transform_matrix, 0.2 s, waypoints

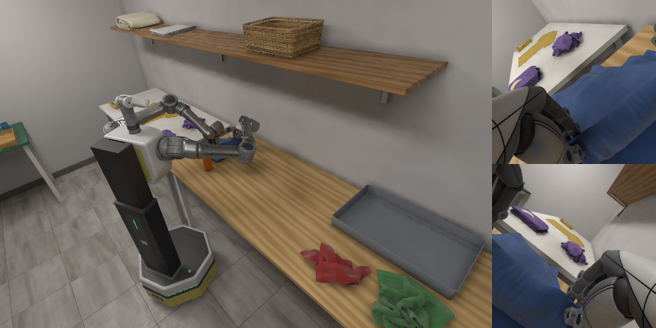R 693 -263 114, 16 34 -93, 34 86 38, 0, tips 18 48 132, 26 65 136, 6 64 137, -11 56 131. L 525 -178 114, 0 0 -100, -52 -85 0, 2, tips 18 -45 133, 24 -63 136, 6 -64 136, -11 -59 132. Base. Camera -839 -1160 1131, 71 39 -58, 42 -90 -9
right matrix: -0.928 0.336 0.158 0.693 0.371 0.863 0.343 -0.263 -0.021 0.377 -0.926 0.114; gripper: 0.000; thumb: 0.018 0.048 0.132; index: 0.026 0.065 0.136; middle: 0.006 0.064 0.137; ring: -0.011 0.056 0.131
left matrix: 0.854 -0.521 0.000 0.525 -0.521 -0.854 0.003 -0.178 -0.001 -0.003 -1.000 0.114; gripper: 0.002; thumb: 0.018 -0.045 0.133; index: 0.024 -0.063 0.136; middle: 0.006 -0.064 0.136; ring: -0.011 -0.059 0.132
base: 0.000 0.000 0.000

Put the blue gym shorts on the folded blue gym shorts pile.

right matrix: -0.928 0.333 0.166 0.685 0.371 0.854 0.363 -0.281 -0.021 0.399 -0.917 0.080; thumb: 0.020 0.071 0.121; index: 0.022 0.045 0.128; middle: 0.006 0.051 0.130; ring: -0.011 0.055 0.132
left matrix: 0.854 -0.520 0.001 0.517 -0.520 -0.854 0.000 -0.195 0.001 -0.001 -1.000 0.081; gripper: 0.000; thumb: 0.021 -0.072 0.120; index: 0.022 -0.045 0.128; middle: 0.006 -0.052 0.130; ring: -0.011 -0.058 0.132
